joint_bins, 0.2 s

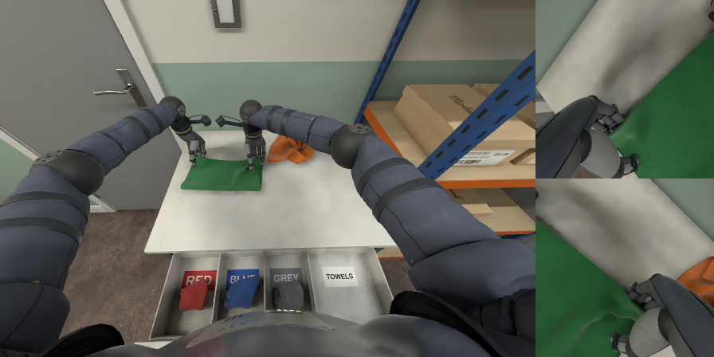R joints 81 2 -92 49 -100 79 -127, 604 15 832, -53 4 -85, 84 -7 -53, 35, tips 15 23 124, 21 71 125, 4 74 125, -13 71 122, -28 73 109. L joints 79 25 -85 49 82 -78 8, 641 231 833, -51 14 -85, -81 23 53, 33, tips 15 -23 124, 21 -71 125, 4 -71 125, -12 -71 122, -28 -73 109. Torso joints 651. Base. Head -5 52. Camera 125 -7 1356, 61 -5 -79, -9 -100 0

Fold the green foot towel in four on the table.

129 129 128 129 128 128 128 87 128 128 128 128 128 128 128 127 128 128 128 128 128 128 128 128 128 128 129 128 127 129 86 128 128 128 128 128 128 128 128 128 128 128 128 128 128 128 128 128 128 128 128 128
